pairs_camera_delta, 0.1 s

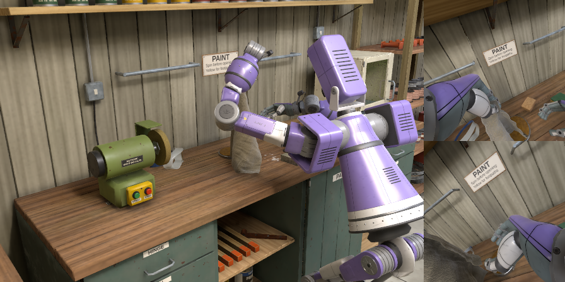R 251 -116 1904, -84 50 -21, -40 -30 86, 40, tips 15 19 124, 21 74 125, 4 74 125, -12 75 122. L 141 -249 1767, 12 79 60, 57 44 -69, 0, tips 13 -46 123, 22 -51 126, 3 -50 126, -13 -48 122. Camera 1582, -3 -95 -31

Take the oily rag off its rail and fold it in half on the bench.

R: position x=-19 y=+3 z=+3 rotation rx=+0.6 ry=+2.7 rz=+0.7 grip=-1 thumb thumb_x=+0 thumb_y=+0 thumb_z=+0 index index_x=+0 index_y=+0 index_z=+0 middle middle_x=+0 middle_y=+0 middle_z=+0 ring ring_x=+0 ring_y=+0 ring_z=+0 | L: position x=-7 y=+4 z=+12 rotation rx=-0.4 ry=-6.9 rz=-3.0 thumb thumb_x=+8 thumb_y=-35 thumb_z=-22 index index_x=-4 index_y=+26 index_z=-14 middle middle_x=+2 middle_y=+14 middle_z=-8 ring ring_x=+0 ring_y=-1 ring_z=+0
